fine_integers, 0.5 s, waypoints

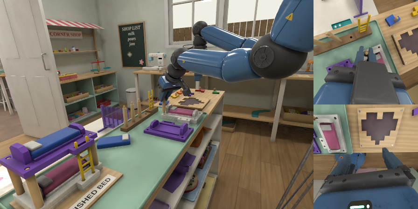R 539 -271 171, 1 1 -100, 24 -97 0, 94. L 626 -63 106, 54 -28 -79, -46 -89 0, 15. Camera 220 589 329, 53 -78 -32, -83 -55 -5
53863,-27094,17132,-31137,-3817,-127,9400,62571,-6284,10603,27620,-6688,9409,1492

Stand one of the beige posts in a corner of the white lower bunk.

53882,-27084,17123,-31138,-3817,-128,9400,62647,-6314,10080,27622,-6679,9411,691
